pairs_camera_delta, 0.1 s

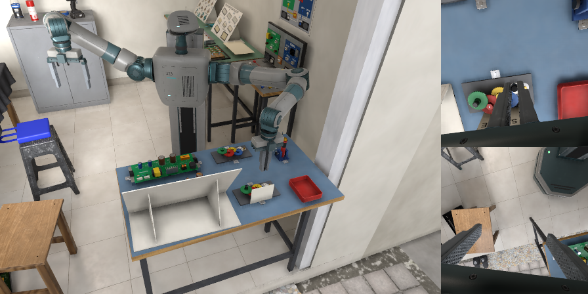R -671 -283 1453, -3 80 60, 100 5 -2, 128. L 193 91 1409, -2 81 59, 93 -19 30, 12. Base. Camera 1013, 3 -80 -60

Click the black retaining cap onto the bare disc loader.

R: position x=+0 y=+0 z=+0 rotation rx=-0.1 ry=+0.0 rz=+0.0 | L: position x=-48 y=-33 z=+40 rotation rx=+0.6 ry=-0.3 rz=+0.5 grip=-12 | base forward=+0 left=+0 turn_left=+0.0
